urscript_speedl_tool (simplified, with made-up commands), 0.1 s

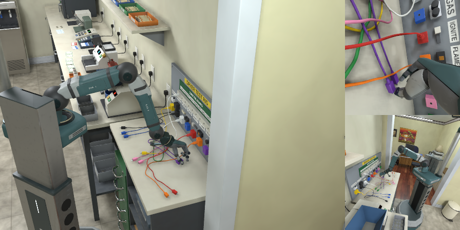R 69 1171 1562, 36 86 -37, 71 0 70, 12, tips 15 28 124, 15 66 126, 6 44 74. Base. Camera 2007, 0 50 87, 100 0 0

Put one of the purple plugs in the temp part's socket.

speedl(in_tool([0.031, -0.024, -0.021, -0.02, 0.03, -0.02]), a=5)
rq_move(225)
set_thumb([0.000, 0.000, 0.000])
set_index([0.000, 0.000, 0.000])
set_middle([0.000, 0.000, 0.000])
set_base([0.000, 0.000, 0.00])
